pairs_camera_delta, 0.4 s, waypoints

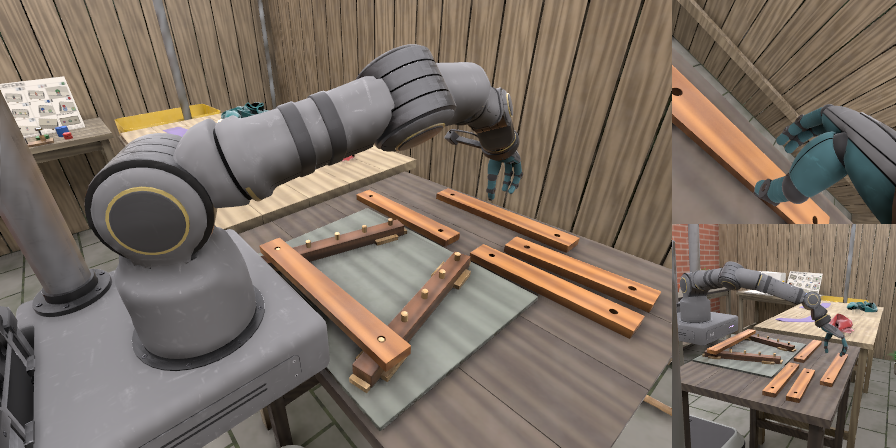R 351 -71 774, 6 87 49, 81 -33 49, 44, tips 13 10 105, 18 67 105, 3 68 106. Base. Camera 419, -6 -86 -50

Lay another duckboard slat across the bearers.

position x=-2 y=-1 z=-1 rotation rx=+0.1 ry=+0.1 rz=-0.1 grip=+1 thumb thumb_x=+0 thumb_y=+0 thumb_z=+0 middle middle_x=+0 middle_y=-1 middle_z=+0 | base forward=+14 left=-1 turn_left=+0.0
